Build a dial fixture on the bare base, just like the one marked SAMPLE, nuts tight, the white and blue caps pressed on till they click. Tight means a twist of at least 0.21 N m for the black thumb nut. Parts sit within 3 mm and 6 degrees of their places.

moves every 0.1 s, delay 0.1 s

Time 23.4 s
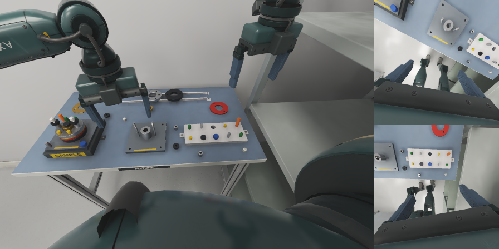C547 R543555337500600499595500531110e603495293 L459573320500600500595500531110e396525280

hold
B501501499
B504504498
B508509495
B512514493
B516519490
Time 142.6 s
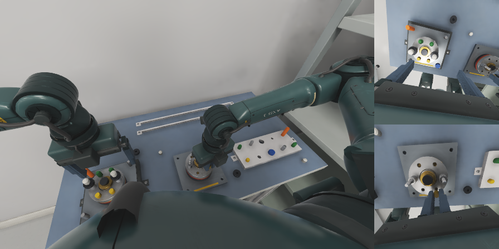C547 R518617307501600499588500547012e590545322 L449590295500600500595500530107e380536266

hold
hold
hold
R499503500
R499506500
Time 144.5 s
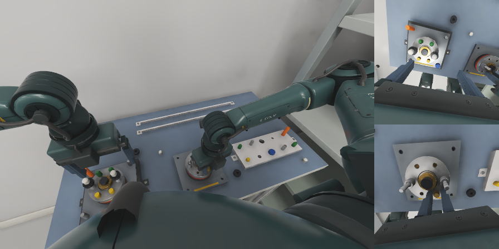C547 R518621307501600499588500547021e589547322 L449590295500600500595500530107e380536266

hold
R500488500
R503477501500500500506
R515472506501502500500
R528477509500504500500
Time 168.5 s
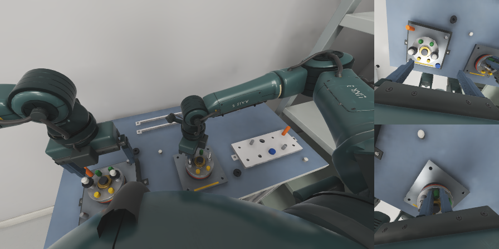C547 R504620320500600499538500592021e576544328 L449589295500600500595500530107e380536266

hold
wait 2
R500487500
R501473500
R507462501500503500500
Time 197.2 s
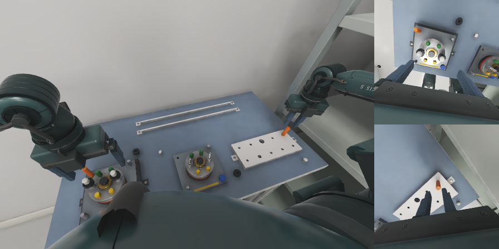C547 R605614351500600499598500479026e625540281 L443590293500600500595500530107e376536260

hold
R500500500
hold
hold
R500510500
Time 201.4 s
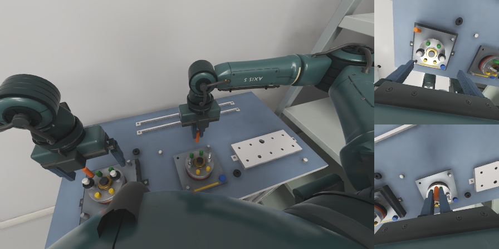C547 R506602327501600499597499524012e580540327 L444590293500600500595500530107e376537260

R466534492500495500500
R482536496
R493531498
R499522500500500501500
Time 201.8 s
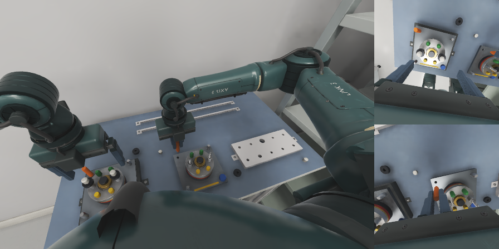C547 R491612324501600499595499531012e565545331 L444589293500600500595500530107e377536260

R500513500
R500506500
hold
hold
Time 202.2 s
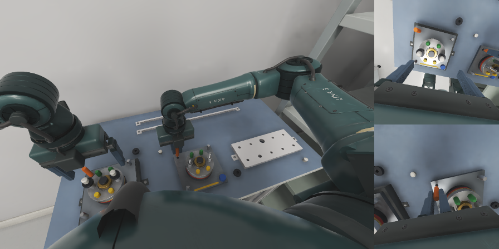C547 R491619324500600499595500531012e564548331 L443589293500600500595500530107e376536260

hold
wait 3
R501503500
R500507500
R500509500
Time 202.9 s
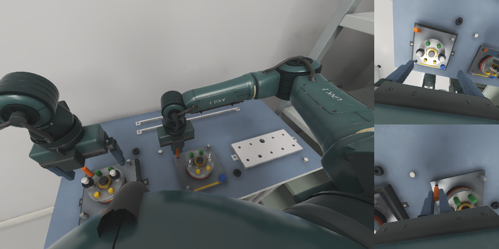C547 R491620324500600499595500531012e564549331 L443589293500600500595500530107e376536260

R500509500
R500509501
R500509500
hold
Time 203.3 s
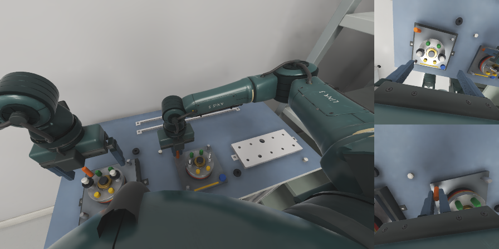C547 R491623324501600499595500531012e564551330 L443589293500600500595500530107e376536260

hold
R500500500
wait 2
R500500500500500500514
R500500500500500500508
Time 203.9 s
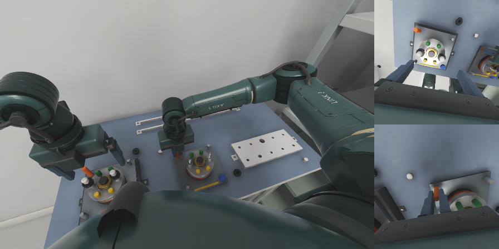C547 R491624324500600499595500531012e564551330 L443589293500600500595500530107e376536260

hold
hold
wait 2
R500486500
R502471500500500500520
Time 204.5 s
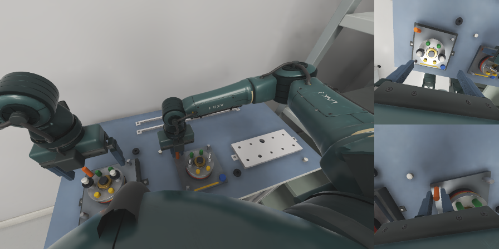C547 R491624324501600499595500531020e564551330 L443589293500600500595500530107e376536260

R508458498
R518456495
R533466491
R546482487
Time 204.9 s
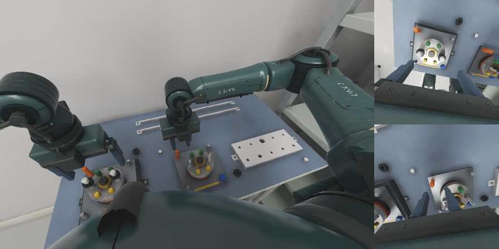C547 R494609323500600500595500531039e569544330 L444589293500600500595500530107e376536260

R553494485
R554501485
R555504484e555498469
R555504484e554497463
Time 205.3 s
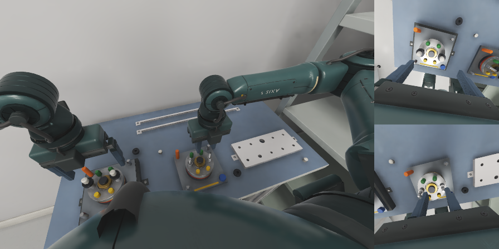C547 R518605316500600500595500531040e589541322 L443589293500600500595500530107e376537260

R553507485e551498458
R550513485
R541525488
R531537491
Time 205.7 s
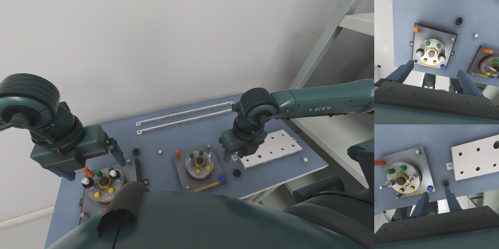C547 R539609310500600500595500531040e611542305 L443590293500600500595500530107e376537260

R517537496
R507530499
R501520500
R500512499
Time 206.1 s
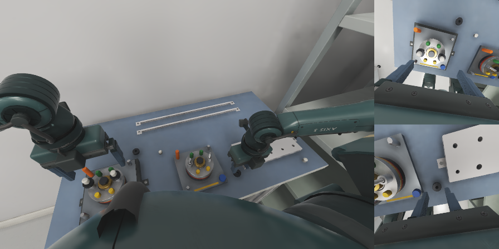C547 R545623308500600499595500531040e616545297 L443590293500600500595500530107e376537260

R500506500
hold
hold
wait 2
R500509500500503500500
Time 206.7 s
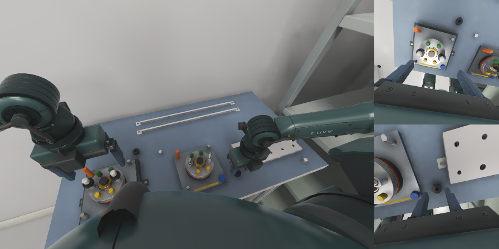C547 R545626308500600499595500531040e616546298 L443590293500600500595500530107e376537260

R500517501500505500500
R501519501
R501515500
R500508500
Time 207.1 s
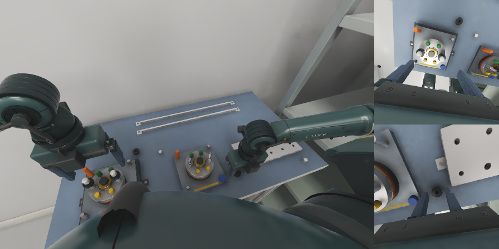C547 R545631308500600499596500526040e614548299 L443590293500600500595500530107e376537260

hold
R500500500
R500500500500500500460
hold
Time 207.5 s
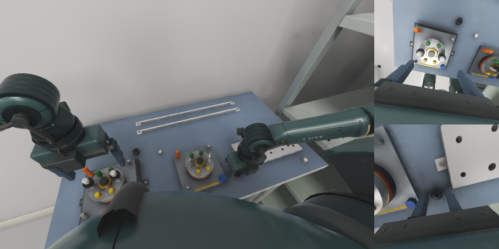C547 R545633308500600499596500526040e614549300 L443590293500600500595500530107e376537260

hold
hold
hold
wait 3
R499487500
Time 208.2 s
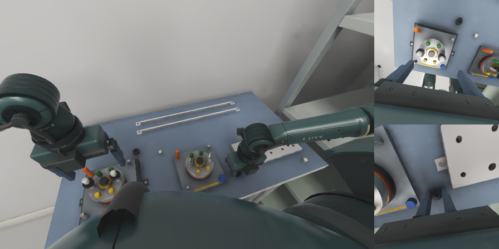C547 R545633308500600499596500526026e614549300 L443590293500600500595500530107e376537260

R497472501
R492460503
R484455504500499500500e493487510
R473457507
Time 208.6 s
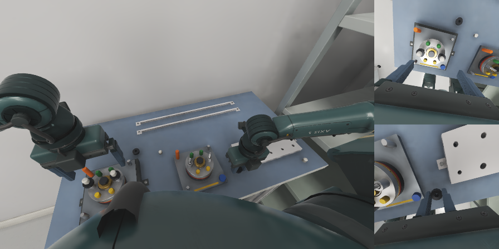C547 R544623309500600499597500526026e615546299 L443590293500600500595500530107e376537260

R465464510500498500500
R460471512
R459477513500498500500
R466487510
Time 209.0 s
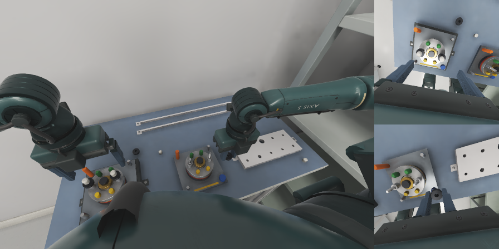C547 R531608313500600500596500528026e605542311 L443590293500600500595500530107e376537260

R475495507500499500500
R487503504500499500500
R494507502
hold
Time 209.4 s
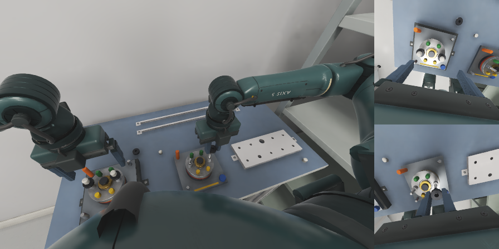C547 R520605316501600499595499530026e594541319 L444590293500600500595500530107e376537260

R500502500
hold
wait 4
R500503500
R500507500
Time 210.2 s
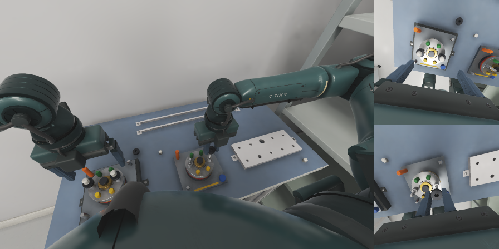C547 R519606316501600499595500530026e594542320 L443590293500600500595500530107e376537260

R500510500
R500510500
R500512500
R500514500
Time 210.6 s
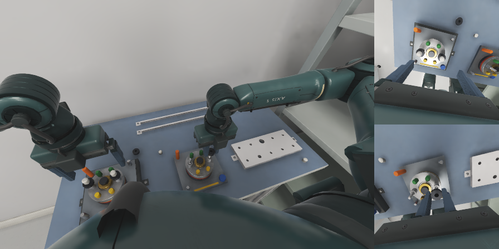C547 R519610316501600499595500530026e594544320 L443590293500600500595500530107e376537260

R500512499
R500508500e499499501
R500504500e500497501
Re500500500
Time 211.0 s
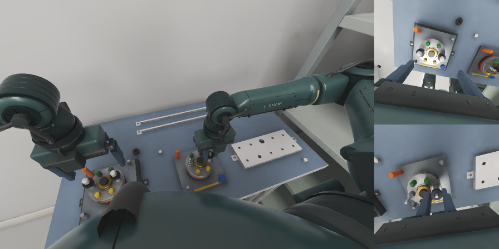C547 R519614316501600499595500530026e593545320 L443590293500600500595500530107e376537260

hold
hold
hold
hold
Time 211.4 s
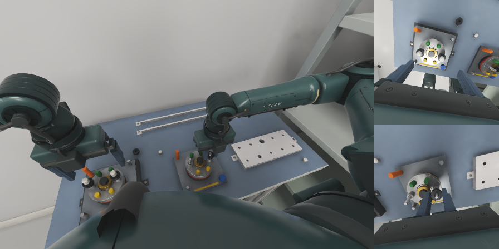C547 R519614316501600499595500530026e593545320 L443590293500600500595500530107e376537260

R500501500500522500500
R500501500500544500500
R500501500500554500500
R500501500500554500500e502504499
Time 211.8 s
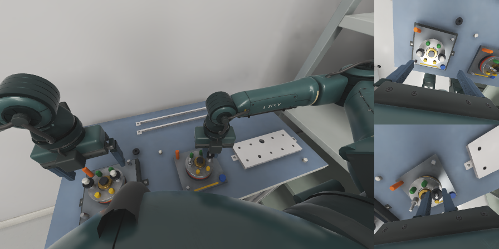C547 R519614316501600499600499492026e593546320 L443590293500600500595500530107e376537260

R500501500500555500500
R500501500500555500500
R500501500500556500500
R500501500500555500500e502503499
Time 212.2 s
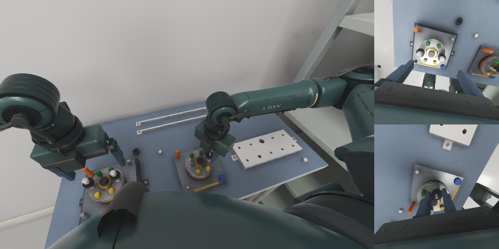C547 R519615316501600499565499424026e594548319 L443590293500600500595500530107e376537260

R500501500500555500500
R500501500500555500500
R500501500500555500500
R500501500500555500500e501504499
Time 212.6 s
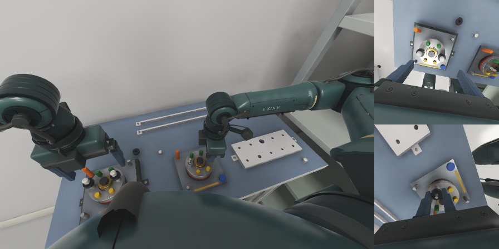C547 R519615316500600499492499400026e594550319 L443590293500600500595500530107e376537260

R500501500500555500500
R500501500500554500500
R500501500500554500500
R500501500500555500500
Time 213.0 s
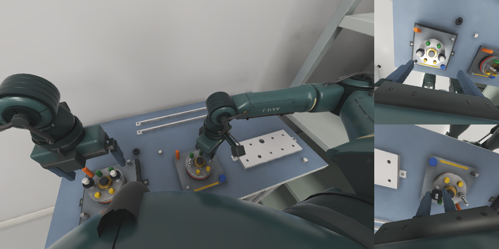C547 R519615316500600499424500435026e594552318 L443590293500600500595500530107e376537260

R500501500500555500500e501503499
R500501500500555500500
R500501500500554500500
R500501500500554500500
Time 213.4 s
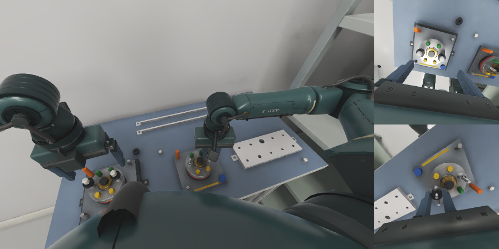C547 R519615316500600499400500508026e594554318 L443590293500600500595500530107e376537260

R500501500500554500500
R500501500500555500500e500504499
R500501500500555500500
R500501500500551500514
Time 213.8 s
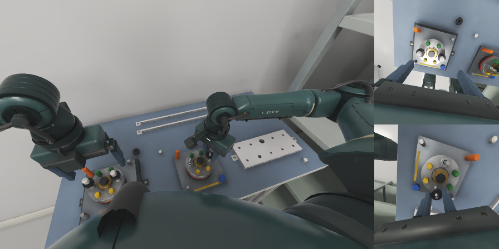C547 R519615316500600499435501576026e594556317 L443590293500600500595500530107e376537260

R500501500500533500511
hold
R500500500500502500500
R500500500500496500500
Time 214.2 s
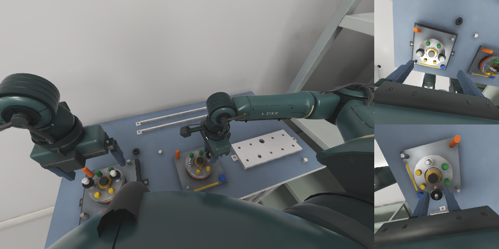C547 R519615316500600499468501595037e594558317 L443590293500600500595500530107e376537260

R500500500500478500500
R500500500500459500500
R500500500500448500500e500492502
R500500500500447500500
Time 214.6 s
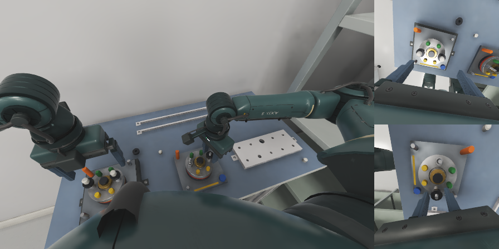C547 R519615316500600499434501576037e594557317 L443590293500600500595500530107e376537260

R500500500500446500500
R500500500500446500500
R500500500500446500500
R500500500500446500500e500493502
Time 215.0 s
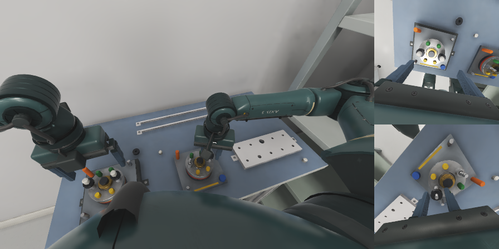C547 R519615316500600499400501508037e594555317 L443590293500600500595500530107e376537260

R500500500500446500500
R500500500500446501500
R500500500500446500500
R500500500500446500500
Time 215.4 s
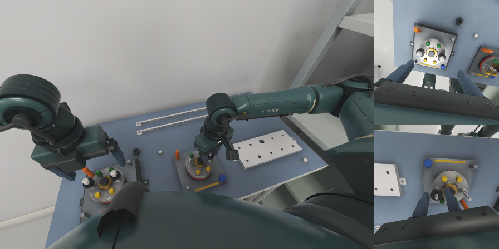C547 R519615316500600499423500436037e594553318 L443590293500600500595500530107e376537260

R500500500500445500500e499493502
R500500500500446500500
R500499500500446500500
R500500500500446500500
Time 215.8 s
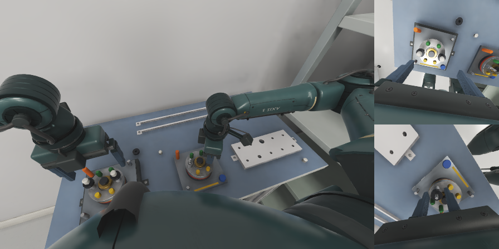C547 R519615316501600499491499400037e594551319 L443590293500600500595500530107e376537260

R500500500500447500500
R500500500500446500500e499493502
R500500500500446500500
R500500500500447500500
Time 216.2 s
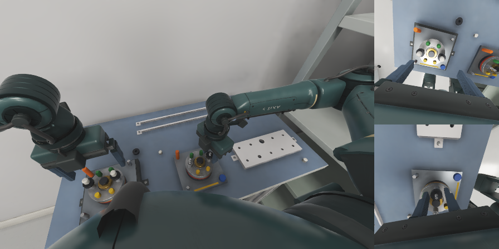C547 R519615316501600500563499422037e594549319 L443590293500600500595500530107e376537260

R500500500500446500500
R500500500500446500500
R500500500500446500500
R500500500500446500500e499494501
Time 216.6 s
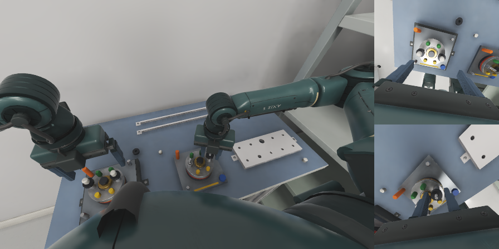C547 R519615316500600500599500489037e593547319 L443590293500600500595500530107e376537260

R500500500500446500500
R500500500500446500500
R500500500500446500500
R500500500500446500500e497492502
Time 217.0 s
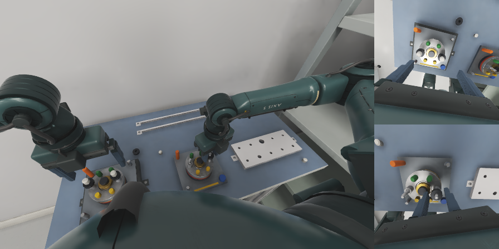C547 R519615316500600499579500561037e593546320 L443590293500600500595500530107e376537260

R500500500500446500500
R500500500500450500500
R500500500500468500500
R500500500500487500500
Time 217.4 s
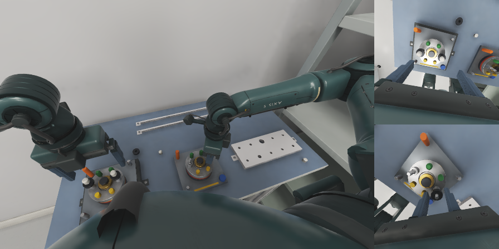C547 R519615316500600499518501598037e593543320 L443590293500600500595500530107e376537260

hold
R500500500500500500463
hold
hold
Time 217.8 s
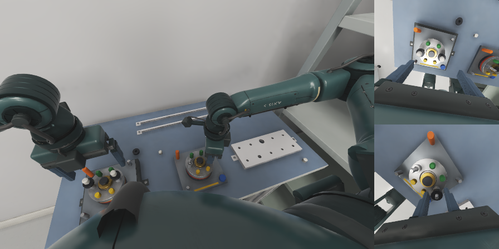C547 R519615316500600499513501599031e593543320 L443590293500600500595500530107e376537260

hold
R500500500500504500500
R500500500500522500500
R500500500500541500500
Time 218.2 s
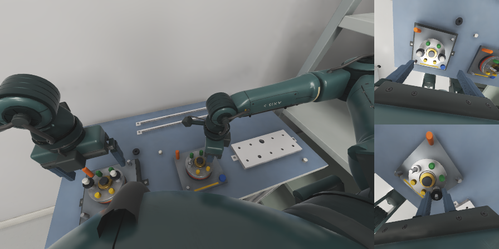C547 R519615316500600499518501598026e593543320 L443590293500600500595500530107e376537260

R500500500500552500500
R500500500500554500500
R500500500500554500500e500501500
R500500500500554500500
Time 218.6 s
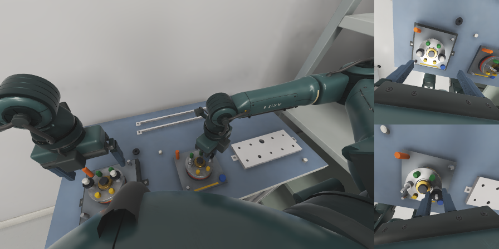C547 R519615316500600500579500561026e593545320 L443590293500600500595500530107e376537260

R500500500499554500500
R500500500499555500500
R500500500500555500500
R500500500500554500500
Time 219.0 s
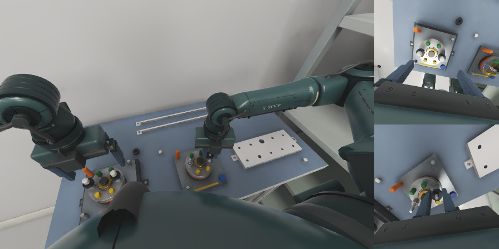C547 R519615316500600499599500488026e593546320 L443590293500600500595500530107e376537260

R500500500500554500500e499502500
R500500500500554500500
R500500500500554500500
R500500500500550500500
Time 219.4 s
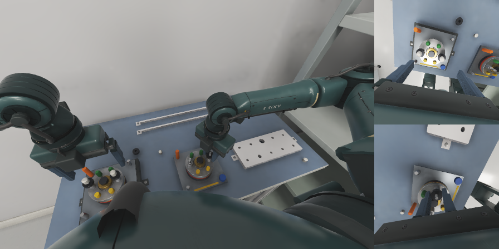C547 R519615316500600500562500422026e594548319 L443589293500600500595500530107e376537260

R500500500500532500500
R500500500500513500500
hold
hold
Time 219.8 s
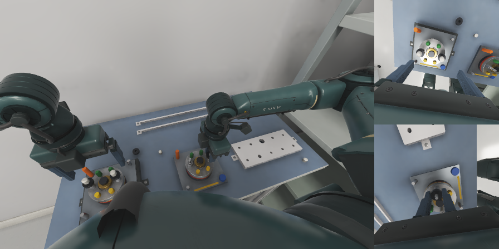C547 R519615316500600500528500404026e594549319 L443589293500600500595500530107e376537260

R500500500500521500500
R500500500499543500500
R500500500499553500500e501502499
R500500500500554500500
